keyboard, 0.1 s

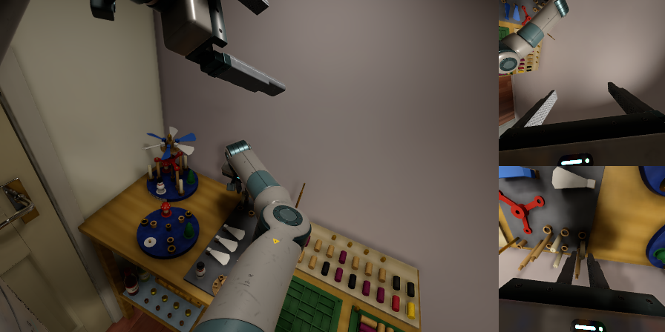R 68 721 724, 16 93 32, -90 0 44, 27. L 38 106 416, 69 44 58, -24 -61 75, 128. Base. Camera 1610, 8 63 77, 99 -12 0

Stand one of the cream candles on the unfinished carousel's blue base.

R> f3
